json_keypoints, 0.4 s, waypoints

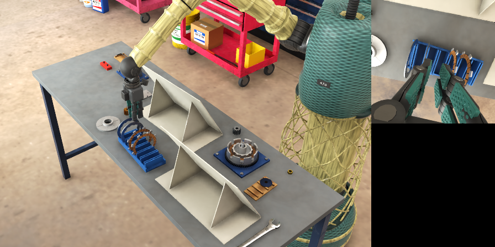R 794 -576 178, 0 1 -100, 29 96 1, 18. Camera 1828 530 1301, -61 -49 -62, -62 78 -1
{"arm": {"points": [794.8, -577.5, 297.6, 789.0, -594.2, 177.5, 800.0, -558.4, 177.8]}}

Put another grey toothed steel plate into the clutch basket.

{"arm": {"points": [800.4, -602.9, 284.9, 795.3, -620.4, 164.8, 806.4, -584.5, 165.0]}}
